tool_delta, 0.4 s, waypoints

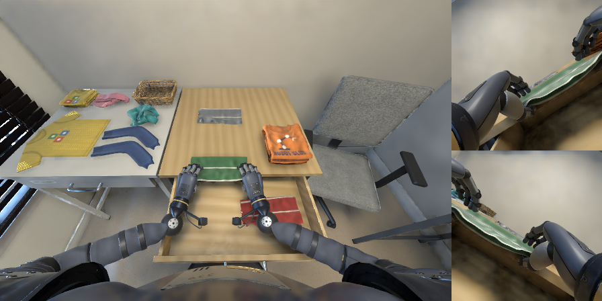R 65 596 340, -25 57 78, -13 -82 56, 33, tips 15 22 124, 21 70 125, 4 71 125, -12 69 122, -27 72 109. L -113 597 338, 22 57 79, -11 82 -56, 32, tips 15 -22 125, 21 -69 125, 4 -69 125, -12 -69 122, -28 -70 109. Base. Head 0 52. Camera 1407, 0 79 61, 100 0 0

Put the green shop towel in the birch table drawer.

R500501493500500500486t500507500i500492500m500493500r500490500l500492500 L501499493500500500485t500492500i500508500m500508500r500510500l500508500 B500500500 E499500
